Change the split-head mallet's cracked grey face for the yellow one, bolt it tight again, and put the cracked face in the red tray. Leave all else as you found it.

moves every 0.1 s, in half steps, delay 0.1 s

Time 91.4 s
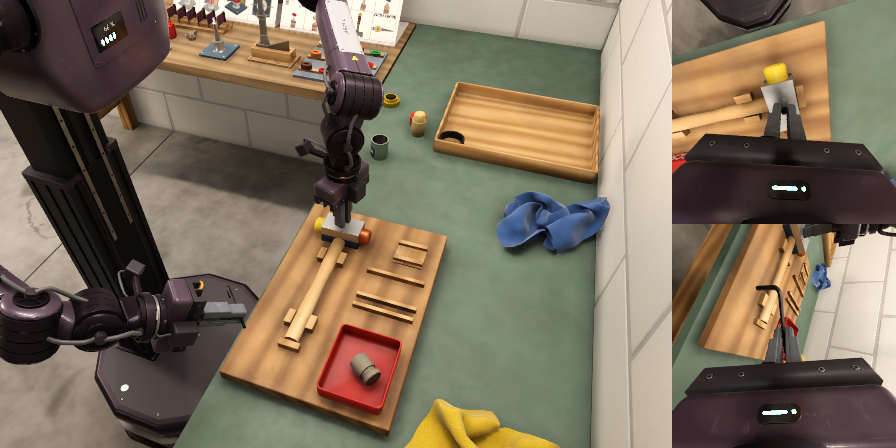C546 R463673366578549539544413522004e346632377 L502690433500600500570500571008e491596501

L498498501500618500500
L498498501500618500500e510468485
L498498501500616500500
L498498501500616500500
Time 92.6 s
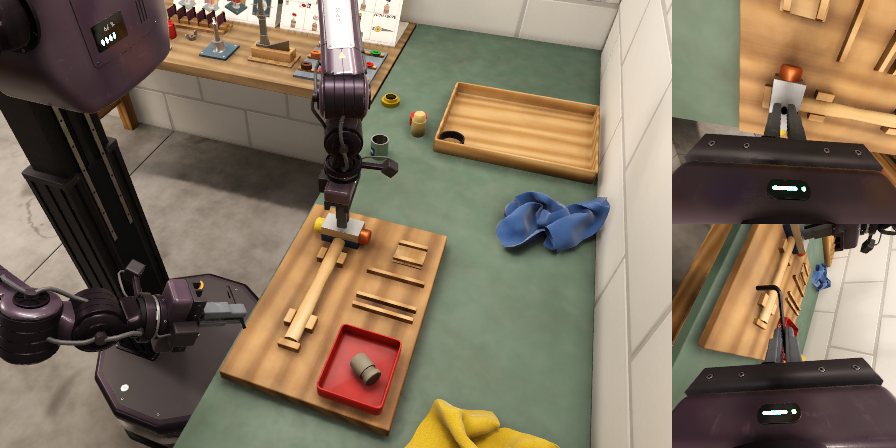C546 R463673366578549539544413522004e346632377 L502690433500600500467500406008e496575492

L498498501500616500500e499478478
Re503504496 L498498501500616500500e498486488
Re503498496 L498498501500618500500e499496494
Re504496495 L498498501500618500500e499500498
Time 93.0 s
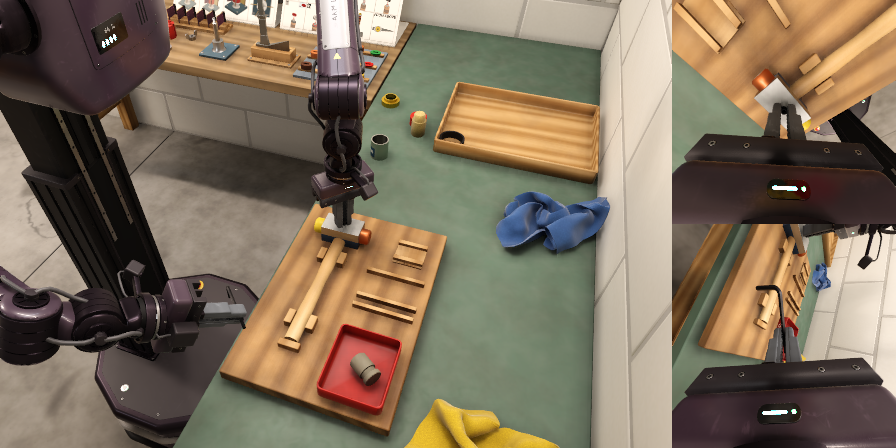C546 R463673366578549539544413522004e345633377 L502690432500600501406500466008e495570488

Re504500498 L498498501500616500500e500502500
Re505502497 L498498501500616500500e500502500
Re505502497 L498498501500618500500e499494494
L498498501500618500500
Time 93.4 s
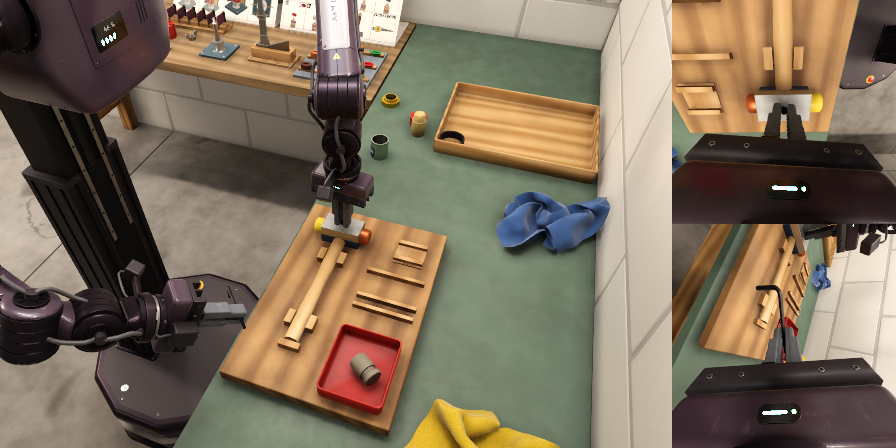C546 R463673366578549539544413522004e345632377 L502690432500600501415500553008e495570488

L498498501500616500500
L498498501500608500510
L498498501500570500507
L498498501500526500500
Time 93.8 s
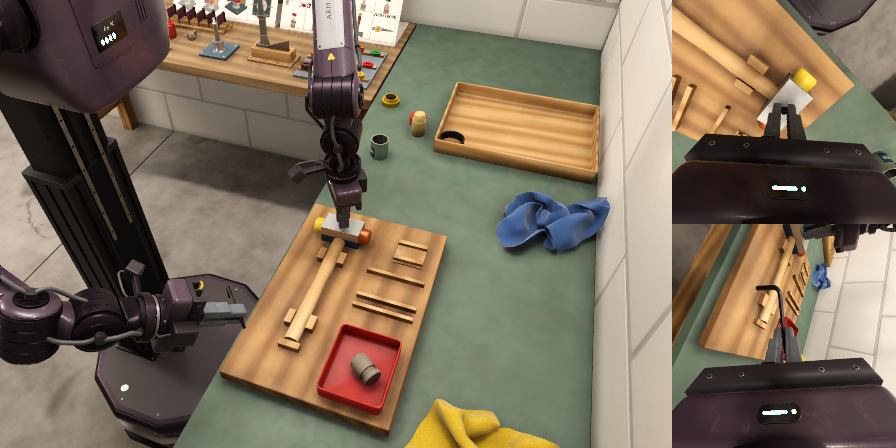C546 R463673366578549539544413522004e345632377 L502690433501600500481500598008e494565483

L498498501500506500500
hold
hold
hold
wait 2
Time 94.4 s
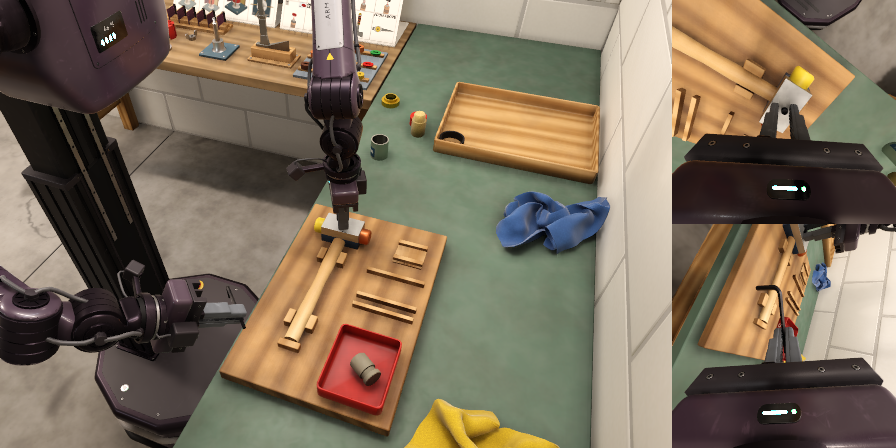C546 R463673366578549539544413522004e345632377 L502690432501600500487500599015e494564482

L499498503500450500500
L499498503500400500500e509540534
L499500503500384500500e507552542
L500500504500382500500
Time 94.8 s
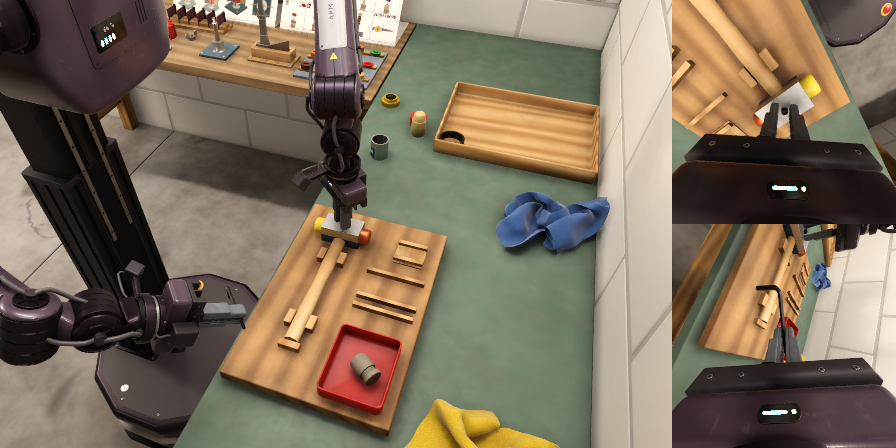C546 R463673366578549539544413522004e345632377 L502690432500600501442500582015e495568485

L499498503500382500500
L496498502500382500500
L498500501499382498500
L499500503499382498500
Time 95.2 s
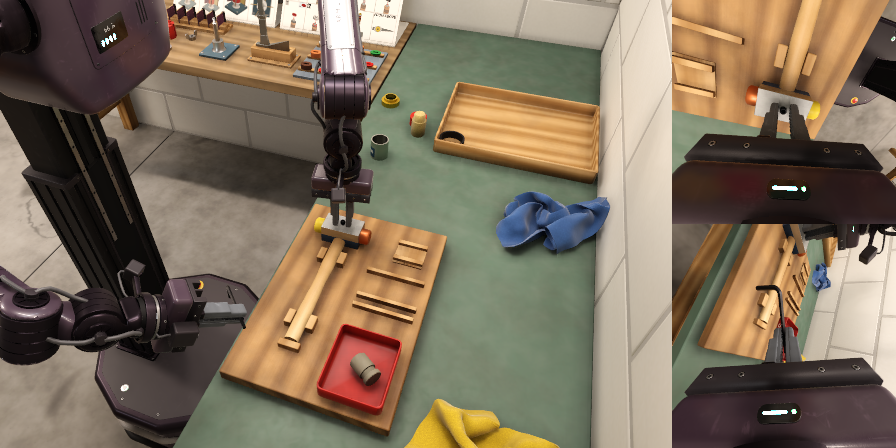C546 R463673366578549539544413522004e345632377 L502690432500600501400500505015e496577492

L499498503500384500500
L499498503500384500500
L498500501500382500500
L498500501500382500500e494526506
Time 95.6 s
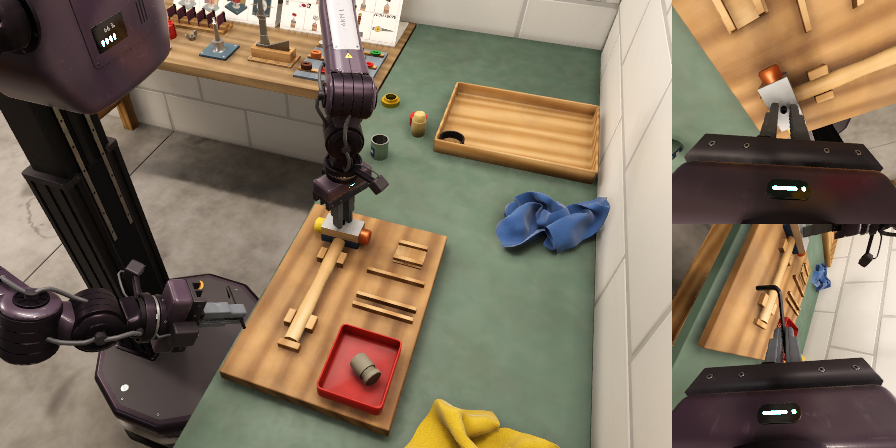C546 R463673366578549539544413522004e345632377 L502690432499600500434500425015e495585497

L498500501500382500500e496516505
L499498503499384498500
L499498503500384500500
L498498501500382500500
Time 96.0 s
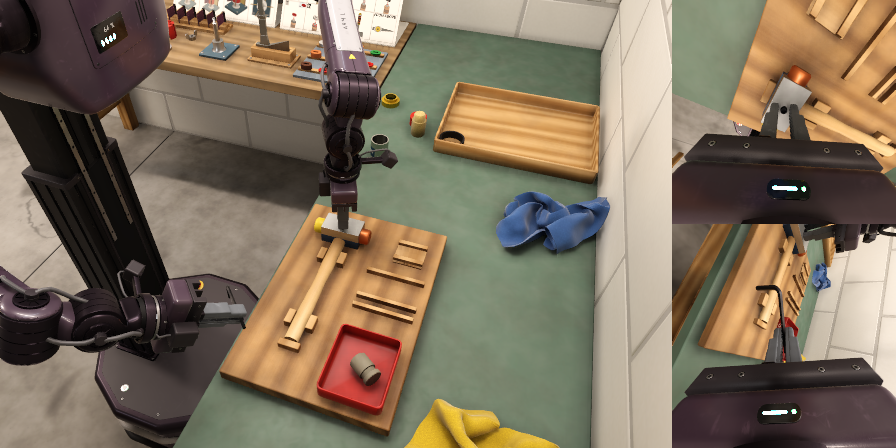C546 R463673366578549539544413522004e345632377 L502690432500600500517500402015e493590499

L498500501500382500500
L499500503500382500500
L499498503500382500500e496512500
L498498501500382500500e502494495
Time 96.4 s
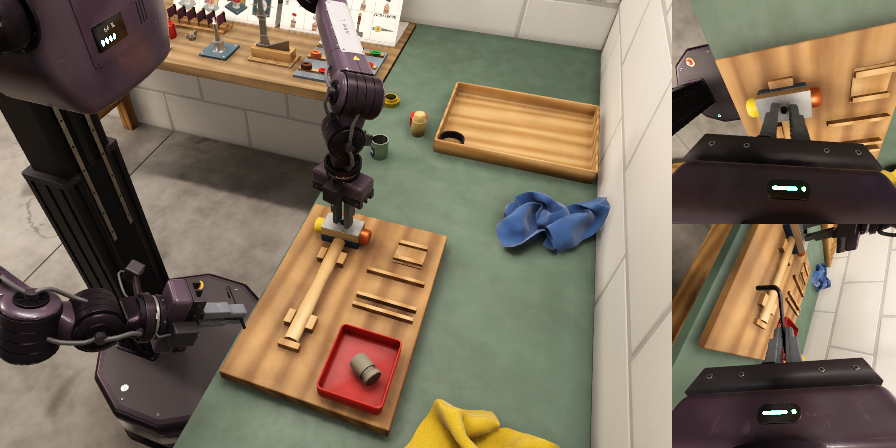C546 R463673366578549539544413522004e345632377 L502690432500600499588500453015e491597502

L498498501500384500500e502496495
L498498501500384500500e502498495
L499498503500382500500e498506496
L498498501500382500500e500500496
